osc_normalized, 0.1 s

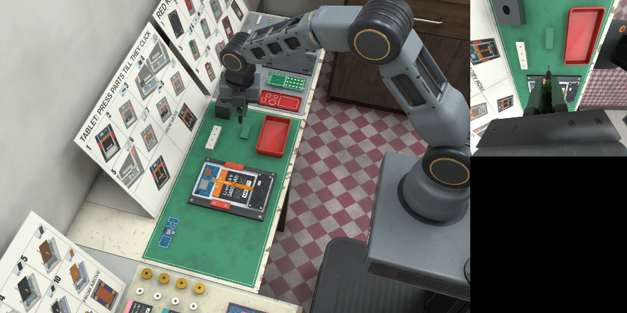R 554 -104 154, 0 -1 -100, -98 -21 0, 13. Base. Camera 294 742 1121, 19 -57 -80, -96 -29 -1

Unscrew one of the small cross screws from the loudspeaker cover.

[-0.080, 0.111, -0.009, -0.002, 0.001, -0.227, 0.85, 0.000, 0.000, 0.000]
